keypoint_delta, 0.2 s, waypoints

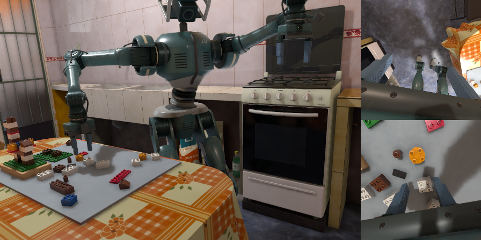R -418 344 1027, -1 100 0, 67 1 74, 49. L 402 37 972, 0 100 0, -93 0 -37, 110. Base. Camera 411, -1 23 97, 100 6 0

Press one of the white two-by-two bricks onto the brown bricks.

R516510491500500500501500499 L500500500 B500500500
